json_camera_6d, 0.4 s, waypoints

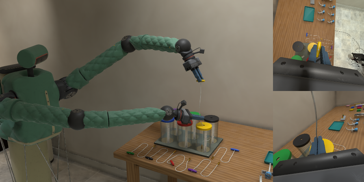R 377 157 1810, 98 15 13, 8 31 -95, 1. L 355 -65 1738, 45 89 -8, -63 26 -73, 13. Camera 922, -4 -95 -31
{"right": {"position": [0.377, 0.157, 1.810], "rotation": [0.180, -0.941, -0.288, 0.083, 0.306, -0.948], "gripper": 0.001}, "left": {"position": [0.355, -0.065, 1.738], "rotation": [0.628, -0.380, -0.679, -0.632, 0.260, -0.730], "gripper": 0.013}}

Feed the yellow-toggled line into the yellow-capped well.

{"right": {"position": [0.376, 0.169, 1.813], "rotation": [0.180, -0.941, -0.287, 0.082, 0.305, -0.949], "gripper": 0.027}, "left": {"position": [0.355, -0.052, 1.741], "rotation": [0.635, -0.363, -0.681, -0.632, 0.262, -0.729], "gripper": 0.000}}
